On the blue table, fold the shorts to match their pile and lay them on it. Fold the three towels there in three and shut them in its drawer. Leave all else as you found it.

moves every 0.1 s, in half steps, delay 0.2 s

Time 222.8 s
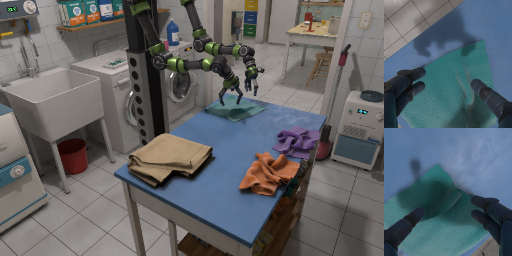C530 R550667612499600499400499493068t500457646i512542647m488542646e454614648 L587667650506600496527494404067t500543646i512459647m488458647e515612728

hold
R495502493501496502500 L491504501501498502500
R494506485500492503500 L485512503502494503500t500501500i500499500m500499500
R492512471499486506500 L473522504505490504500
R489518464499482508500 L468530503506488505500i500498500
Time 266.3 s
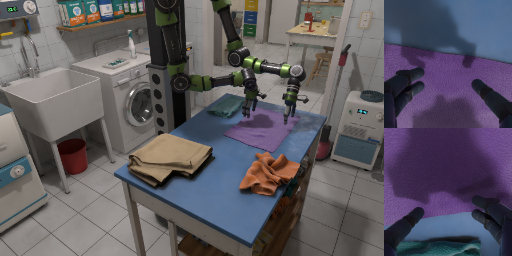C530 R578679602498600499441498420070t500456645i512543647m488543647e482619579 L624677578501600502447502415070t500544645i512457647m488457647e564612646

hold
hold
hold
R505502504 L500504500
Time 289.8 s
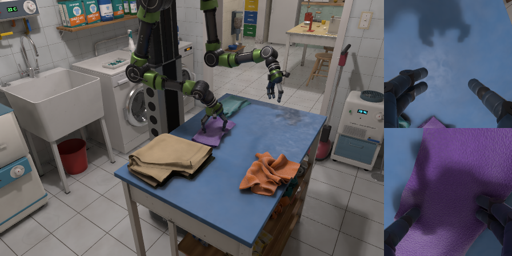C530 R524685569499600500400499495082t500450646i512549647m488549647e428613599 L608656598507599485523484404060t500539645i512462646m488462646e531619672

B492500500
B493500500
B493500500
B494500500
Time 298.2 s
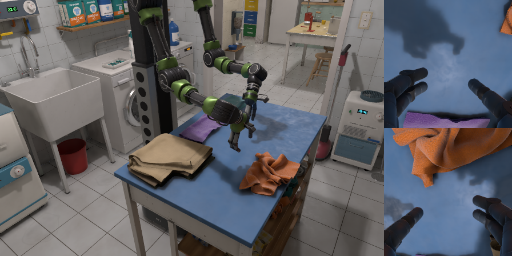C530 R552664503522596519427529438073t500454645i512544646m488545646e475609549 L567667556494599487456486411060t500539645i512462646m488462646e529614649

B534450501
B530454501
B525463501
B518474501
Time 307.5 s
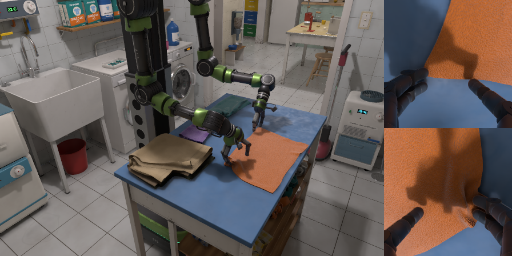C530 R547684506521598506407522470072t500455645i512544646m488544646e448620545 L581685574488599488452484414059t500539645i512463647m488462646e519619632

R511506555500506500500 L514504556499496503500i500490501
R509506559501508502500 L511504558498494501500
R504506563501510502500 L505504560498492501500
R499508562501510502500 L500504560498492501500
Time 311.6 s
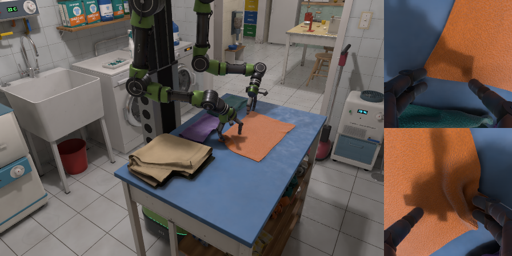C530 R545684553518598503404519479072t500455645i512544647m488543646e435617564 L580685621488598487458483411060t500539645i512461647m488462646e510619651

R501500502500500500500 L500500500500500500500
R500502503m500502501 L500500500
R500504503500498500500
R495506503m500502500
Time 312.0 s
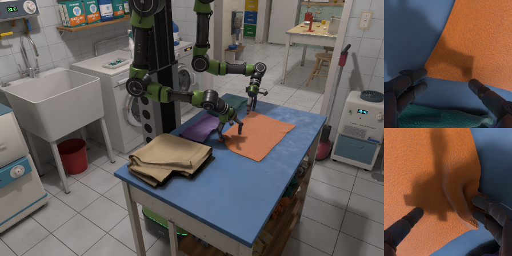C530 R545684553518598503404518479072t500455645i512544646m488544647e435617564 L580685621489598487458483411060t500539645i512461647m488462646e509619651

R491506501 Li500497500
R483506497
R477504495
R472504488 Li500498500
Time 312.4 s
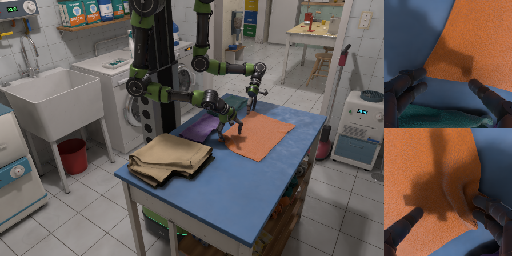C530 R544684553518598503404518478072t500455645i512544646m488543647e434617564 L581685621489599487458483411061t500539645i512460647m488462646e509619651

R471504486i500502501m500504500
R472504485
R478504489m500505500
R485504493i500503500 Li500498500
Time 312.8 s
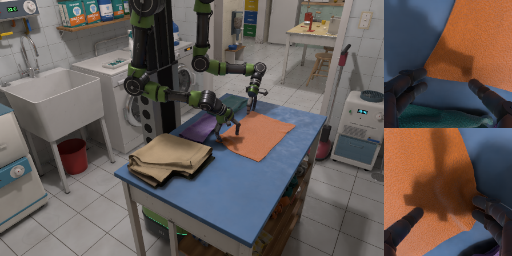C530 R540684551518598503404518478072t500455645i512544647m488543646e431616566 L581685621489598487458483411060t500539645i512461647m488462646e509619651

hold
R494504499i500504500
Li500499500
Rm500503501
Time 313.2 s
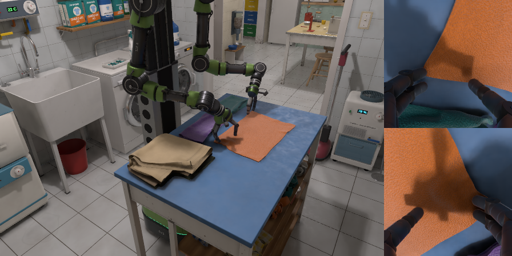C530 R539684550518598503404518478072t500455645i512544647m488545646e430616567 L581685621489598487458483411060t500539645i512461646m488462646e509619651

Lt500501500m500499500
R497494500500496503500 L498492501i500498501
R497482500499492506500t500501500i500502500m500502500 L497478500502502496500t500502500i500497501m500498500
R500470500497486510500i500501500m500501500 L499466498503504493500
R501464502494480512500i500499500 L498462497506504491500i500499500m500498500
R505470511493476515500t500503500i500498500m500499500 L506468484506506491500t500501500i500501499
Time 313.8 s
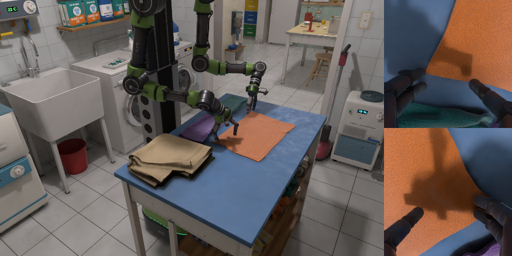C530 R538683550516599503404516476074t500455645i512546647m488546647e431616567 L581683621489599487457484411063t500540645i512459647m488461646e509619651

R513480522495474513500t500501500i500499500 L517478466509508491500t500501500i500500499
R525488536495472511500t500503500i500498500m500498500 L536486440509508491500t500501500m500499500
R535494549497470510500t500499500i500499500m500500499 L550490415509508491500t500502500i500499500m500498500
R545496561497470510500t500499500i500498500m500498500 L559494397507508493500
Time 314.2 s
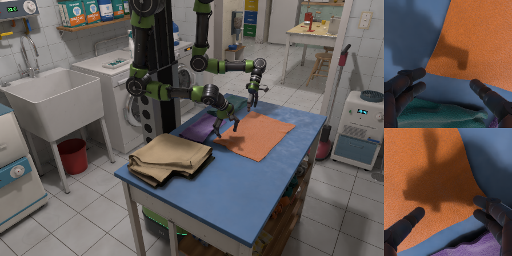C530 R540679552508600501407508463071t500457645i512545647m488545647e435617565 L582678618494599492453490412065t500541645i512459646m488460646e508619652

R550498570498470511500t500499500m500498500 L564494382507510493500i500499500
R552500574498472511500 L562496380507510493500
R550500575497472510500 L558496381507508493500
R549502573497472507500 L550498387505508494500
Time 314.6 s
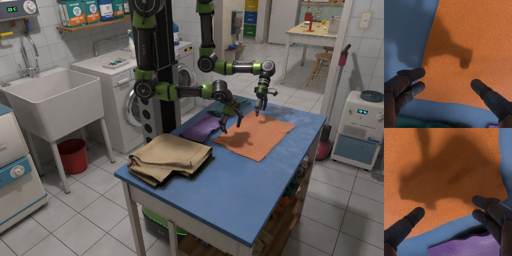C530 R547678562502600500415502447070t500456645i512543647m488543647e443619561 L592677601498600497449497414067t500543645i512458646m488458646e520620650

R547504574500474503500 L543500394504508495500
R549508573501476502500 L537504396502510496500
R550512575503478500500 L532508397502510499500
R549514573503478500500 L529512402502510499500
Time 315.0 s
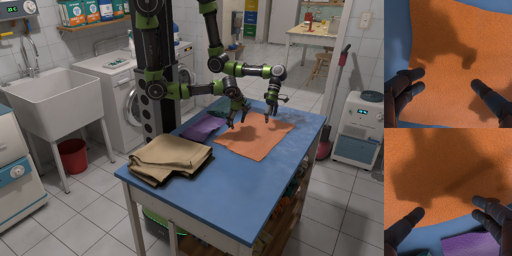C530 R555679574498600498424497435069t500456645i512543647m488543647e455620560 L601677583501600501445502417068t500543645i512458646m488458646e534618642

R547516570500480500500 L524512409
R539514558500484500500 L517512427499506498500
R529512545500488500500 L511508443499504498500
R518506529 L505504465499504498500
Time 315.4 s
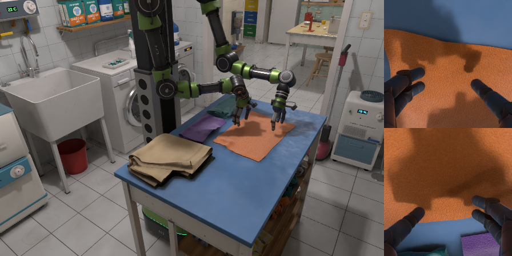C530 R565682587498600498433497426069t500456645i512543647m488543647e469619562 L607680565501600503440503420068t500543645i512458646m488458646e547613629

R509502516502496499500 L502500482
hold
hold
hold
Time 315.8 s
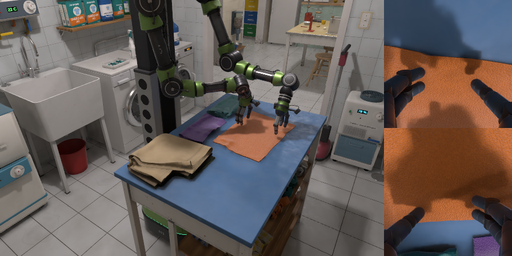C530 R567683591498600498436497423069t500456645i512543647m488543647e472618563 L608681561502600502439503421068t500543645i512458646m488458646e550612626

hold
hold
R497500500
R496500498 L496500501
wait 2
L497498500
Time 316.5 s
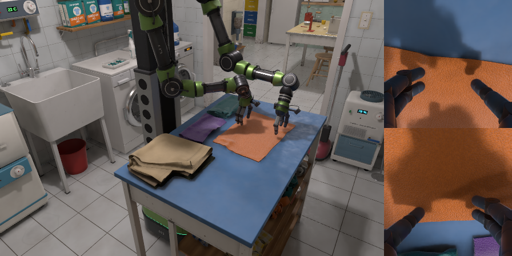C530 R567683590498600499436498423069t500456645i512543647m488543647e472618563 L608681560502600502439503421068t500543645i512458646m488458646e550611626

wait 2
R503500505 L498500501
R509500513 L498502504500502500500
R515502521500502500500 L500506507
R520502525 L501510509500504500500
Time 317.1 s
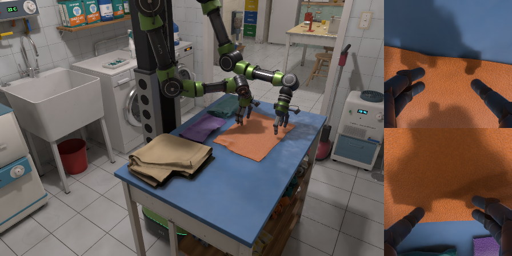C530 R567683591498600499436498423069t500456645i512543647m488543647e472618563 L607681560502600502439503421068t500543645i512458646m488458646e550611626

R519508523 L500516507500504500500
R514510520499502498500 L499520506500506500500
R506516513 L498524504
R502520506 L500524503
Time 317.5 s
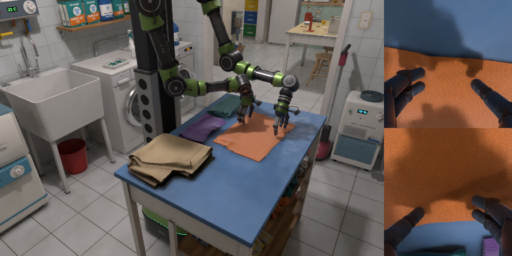C530 R571684595498600499435497424069t500456645i512543647m488543647e477617564 L608683562502600502437503422068t500543645i512458646m488458646e550611626

R498520501 L498520501
R497518500 L500516500
hold
L498510501
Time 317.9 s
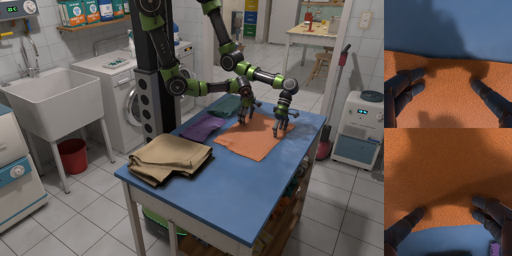C530 R572686596498600498435498424069t500457645i512543647m488543647e477617564 L608686562502600502436503423068t500543645i512458646m488458646e551611626

Rm500499500
Ri500499500 Lt500502501
hold
Rt500498501m500498500 Lm500500501
Rt500503500i500497500m500497500 L498510501t500497500i500502500m500502500
R495512496t500512499i500491499m500491499 L497510500t500491499i500507500m500507500
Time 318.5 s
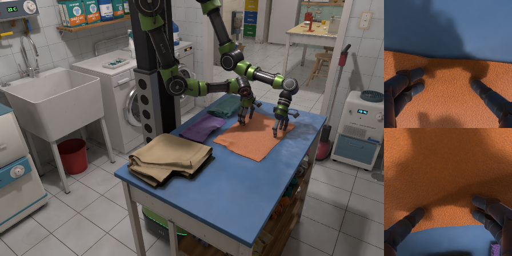C530 R572687596499600499435499424069t500457645i512543647m488543646e478617564 L608687562501600501436502423068t500542645i512457646m488458647e552610625

R494512495t500523496i500483498m500483498 L496510498t500481497i500515499m500515498
R490512492t500534490i500474495m500473495 L495510496t500470492i500524496m500524496
R490510492t500530490i500474495m500474495 L493508497t500469490i500526494m500526494
R491506494t500517495i500482497m500482497 L490506497t500481494i500519496m500518496
R492504496t500504501i500492500m500493500 L490502497t500494499i500508499m500508499
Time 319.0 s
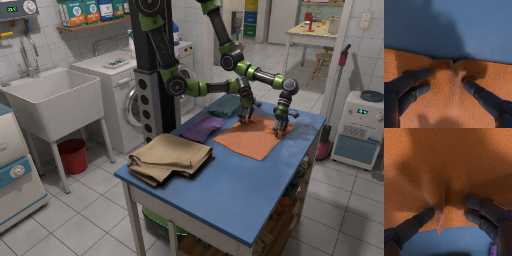C530 R571687595499600499435498424033t500478641i512529644m488529644e477617564 L608687561502600502436502423037t500525642i512470645m488471645e552610625

R492502496t500491506i500504503m500504503 L490500497t500509506i500495503m500496503
R491504494t500482508i500511504m500511504 L490500497t500518507i500488504m500488504
R491504494t500480507i500514504m500514504 L492502496t500520507i500486504m500487504
R490506492i500511504m500511504 L492504496t500514505i500490504
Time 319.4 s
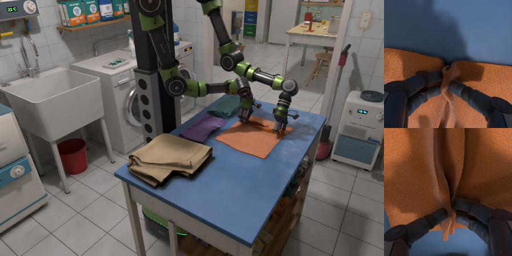C530 R571687594499600498435498424008t500490639i512515643m488515643e476618564 L607687560502600502436503423009t500511639i512485642m488484643e551611625

R491508494t500488503i500509502m500509502 L492506496t500511504i500493503m500493503
R491510494t500499501i500500501m500500501 L493508497t500501501i500500501m500501501
R491510494t500506499i500495499m500496499 L493510497t500492498i500508498m500508498
R491510494t500516495i500488497m500488497 L493510497t500481493i500516495m500517495
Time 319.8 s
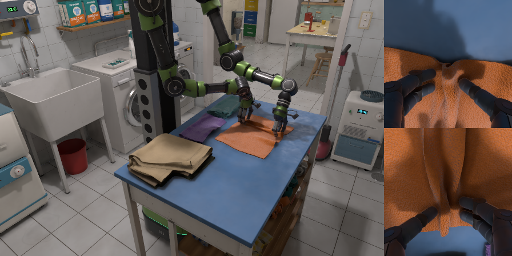C530 R570687593499600498435498424032t500475645i512525646m488525646e475618564 L606687559502600502436503423035t500525645i512474647m488473646e551611625

R490510492t500526489i500480493m500480493 L492508496t500472487i500524491m500524491
R491508494t500527487i500478492m500478492 L492506496t500475488i500522492m500522492
R491504494t500518491i500483494m500483494 L492502496t500485493i500514495m500516495
Rt500517492i500484495m500484495 L492500496t500484493i500514496m500516495
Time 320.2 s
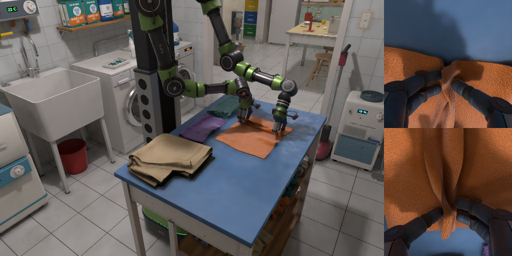C530 R569687592498600498435498424008t500490640i512515643m488515643e475618563 L606687559502600502436503423005t500509639i512487642m488487643e551611624

R491504494 L492502496
R491504494t500519490i500484493m500483493 L492502496t500481491i500516494m500518493
R490504492t500520490i500483493m500482493 L491504494t500480489i500517493m500519492
R490504492 L491504494m500520492
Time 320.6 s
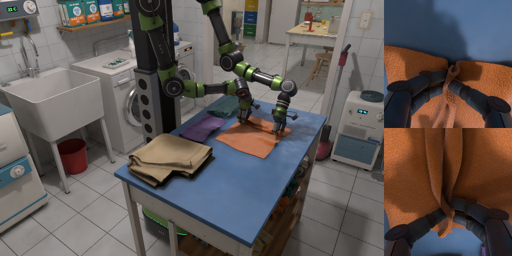C530 R568687592499600498435498424003t500491640i512511643m488512643e474618563 L605687558502600502436503423002t500508640i512489643m488488643e551611624

R490504492t500521489 L491504494i500518492
Ri500482492m500482492 L492504496
Lt500479488
Rm500481492 Lm500520491
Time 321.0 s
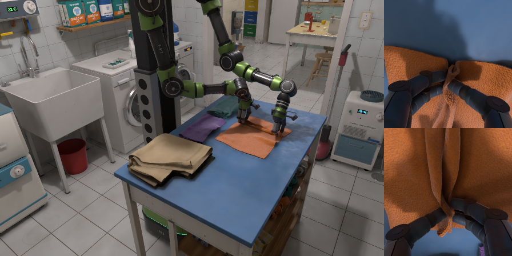C530 R568687591499600498435498424002t500491641i512511644m488512644e473618563 L604687557502600502436503423002t500508641i512490643m488488644e550611624

R495506496
hold
Rt500522488 L494504499
hold
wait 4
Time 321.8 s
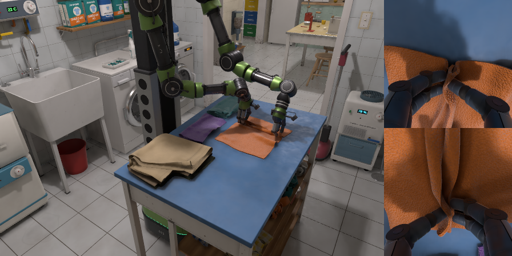C530 R567687591499600498435498424002t500491641i512511644m488511644e473618563 L604687557502600502436503423002t500508641i512490643m488488644e550611624

R493498497 L496496501
R493490497 L496488501498500501500
R493476497501498502500i500481491 L494476499
R493464497 L496464498497500502500i500518492m500520491
R493454497503498498500t500522487m500480491 L495454496498500501500
R488450494 L493450493500500500500m500520491
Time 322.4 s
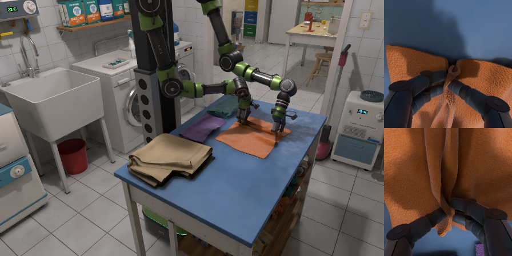C530 R567685590498600499435498424002t500492641i512511644m488512644e472618563 L604685556502600502436502423002t500508641i512490644m488488644e550611624

R485450486505498497500 L485450486503500498500
R481450479505500497500 L479452478505500497500
R475454471507500495500 L475456471505500497500
R471460466507500495500 L473460468507500495500m500520491
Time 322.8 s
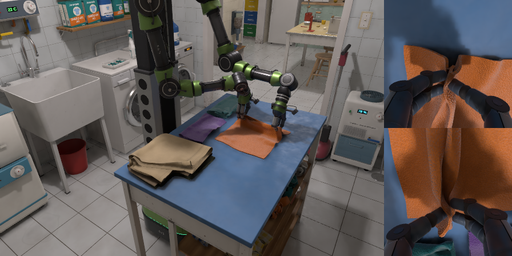C530 R565677589499600501436500423002t500492641i512511644m488512644e469619562 L602677555502600502436503423002t500508641i512490644m488488644e548612625

R470466465508500494500 L470466467508500494500
R468472461510500493500 L469470466509500491500
R465474461511500492500 L466474463509500489500i500518491
R463478458511500492500 L466478463509500489500
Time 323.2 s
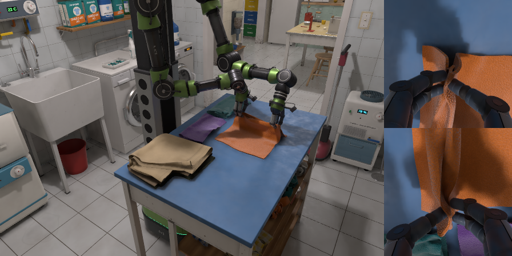C530 R561670583503600506436506424002t500492641i512511644m488511644e461620560 L598671549505600507436508423002t500508641i512490644m488489645e546611622

R463482458511500492500 L464482459509500489500m500521490
R463486455511500492500 L464486459509500489500
R464492457511500492500t500523487 L464492459509500489500
R462500456511500492500 L465500461511500488500
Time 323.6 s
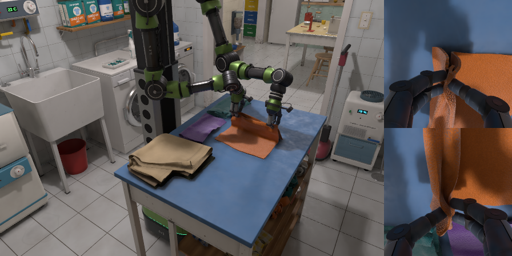C530 R555667576508599512436514424002t500491641i512511644m488511644e453620560 L592667543512599512437517424002t500508641i512490644m488489645e544611618

R463504458513500491500 L463506462510500486500
R462510456513500491500 L462512460510500486500
R463514458513500491500 L462514460508500487500
R463518458511500492500 L464518459508500487500
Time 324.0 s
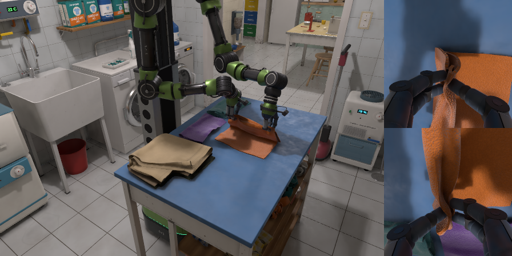C530 R550667569512598519437522425002t500491642i512511644m488511644e448619561 L588668537518597517439525425001t500508641i512490644m488489645e543610614

R464522459511500492500 L466522463508502487500t500478488
R466524463511500492500i500481491 L469522466509502489500
R469526466510500490500 L471526469509500489500i500519491
R470530467510502490500 L474528470508500490500
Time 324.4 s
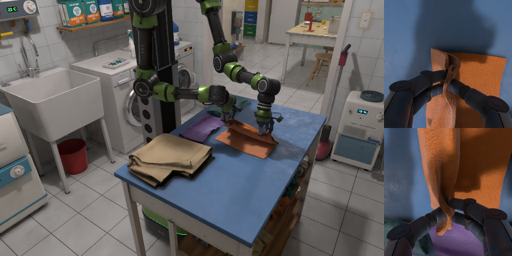C530 R544671561517595526439531428002t500491642i512510644m488511644e443619565 L582672530526594523441534427001t500508641i512490644m488488645e540607607

R471534469509502491500 L473534472508500490500
R472538471509502491500 L476538473509500491500t500478487
R476538473506500491500t500524486i500481491 L477540477509500491500m500522489
R479538478506500491500 L481536479507500493500
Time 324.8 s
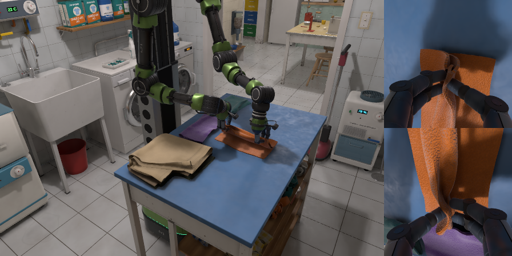C530 R539675556522592531440538430002t500491642i512510644m488511644e441618567 L578676525531591527443541429001t500507641i512490644m488488645e539604603

R486532483 L485530486
R488524489504500495500 L490522492502500496500
L495512496
L496506501
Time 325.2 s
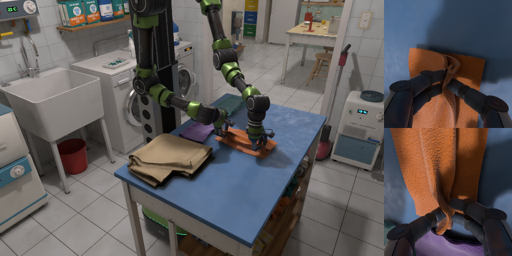C530 R536681553526590534441543431002t500491642i512510644m488511644e442618569 L575682522534589531445546430001t500507641i512490644m488488645e539600595

hold
R500500503
hold
hold
hold
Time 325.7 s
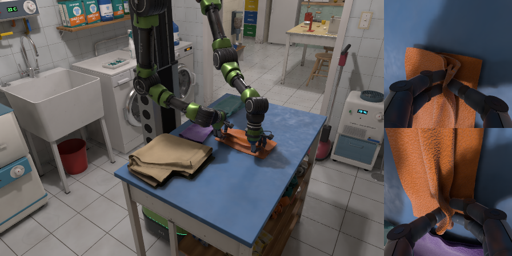C530 R536682552527590535442544432002t500491642i512510644m488511644e443618570 L575683521535588532445546431001t500507641i512490644m488488645e539598594

hold
L502498503
R501498504
hold
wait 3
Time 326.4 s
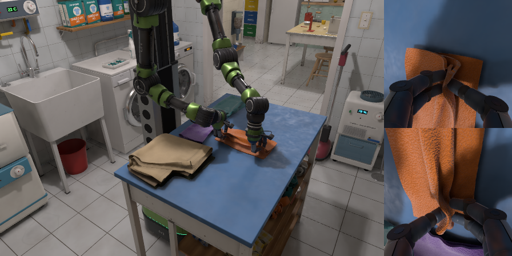C530 R536682552527590535442544431002t500491642i512510644m488511644e443618569 L575683521535588532445546431001t500507641i512490644m488488645e539598594

R498500501498500501500 Lt500479488
R497500502t500523486 L498498501500500503500t500480488i500519491m500521490
R497502502498500504500t500521488i500483493m500483493 L497496502498500504500t500482490i500517492m500519491
R497502502496500505500t500517492i500487495m500487495 L496496501496500505500t500487494i500513495m500515494
R496502501495500506500t500515492i500488495m500488495 L496496501495500506500t500488495i500511495m500514494
R494500499493500505500t500511495i500492497m500492497 L496496498495500506500t500493497i500508497m500510496
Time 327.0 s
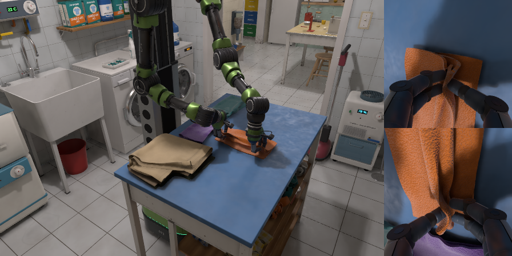C530 R536683552526590534441543431002t500491642i512510644m488511644e443618569 L575683521534589531444546430001t500507641i512490645m488488645e539598594

R493500497493500505500t500499500i500501500m500501500 L496498498495500506500t500504502i500499500m500501499
R492502496493500507500t500491503i500507502m500507502 L493498497493500507500t500511504i500493502m500495501
R492502496490500510500t500489503i500508502m500508502 L493500497490500510500t500512504i500492501m500493501
R493502493486500512500t500488502i500510501m500509501 L491500494486500512500t500511502i500492501m500492501
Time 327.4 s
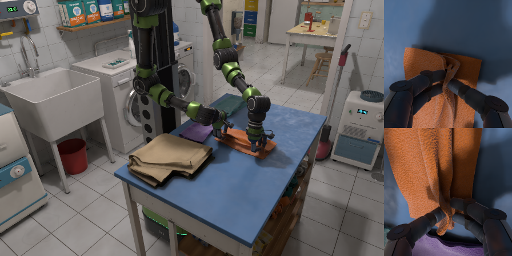C530 R535683552523592531440539430005t500490643i512512645m488512645e442618569 L574683520531591529443542429003t500509642i512489645m488488646e539599595

R491500491485498513500t500494501i500506501m500505501 L493502493484500512500t500505500
R489502488483498514500t500495500i500505500m500504500 L490502490482500513500t500504500i500496500m500496500
R488500486483500514500t500498500 L489502488483502514500
R483500483484500512500 L485502486485502513500
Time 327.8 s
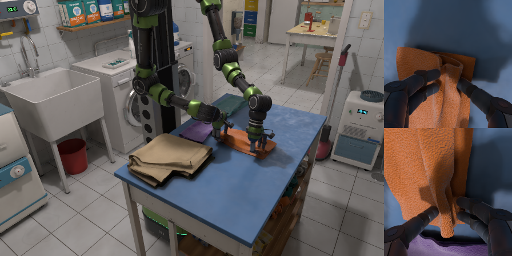C530 R533684550516596524438529427027t500477646i512522647m488521647e442618569 L573683519525595522440532426025t500522645i512480647m488479647e540601598

R481500479484500512500 L482500481485502513500
R477500475484500512500 L479500478485500513500
R478500472484500512500 L477498475485500513500
R478498476485500510500 L479500478485500513500m500501500
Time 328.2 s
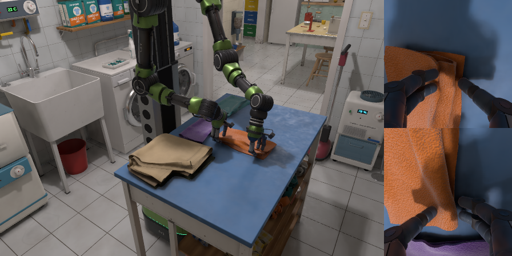C530 R531684547510598517437519425031t500475646i512524647m488523647e441618569 L571684516518597514438522425029t500523645i512478646m488477647e540602599

R485498482484500509500 L483498483486500512500i500499500m500501500
R490494490486500508500 L490496492487496509500
R495492496490500507500 L492492499490492507500t500501500
R500484500493500505500 L495486503492490506500
